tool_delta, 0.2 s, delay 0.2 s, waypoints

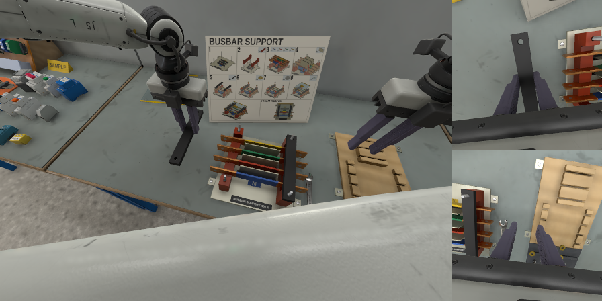R 354 333 221, 0 100 0, 97 0 -25, 41. L -114 383 323, 0 100 0, 97 0 -24, 30. Base. Camera 472, 0 85 53, 100 0 0

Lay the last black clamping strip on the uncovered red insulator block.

R500500500500500500500 L494556489499500500470 B500500500
